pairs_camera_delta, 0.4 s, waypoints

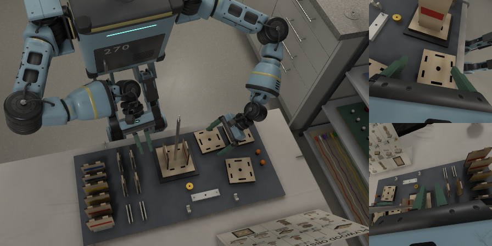R -130 88 1133, 26 93 27, -94 31 -14, 22. L 124 72 1369, -71 55 44, -34 -81 48, 110. Base. Camera 1250, 7 -53 -84

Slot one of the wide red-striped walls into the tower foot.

R: position x=+64 y=+73 z=-59 rotation rx=-5.2 ry=+1.6 rz=-27.8 | L: position x=+0 y=+0 z=+0 grip=+1 | base forward=+0 left=+0 turn_left=+0.0
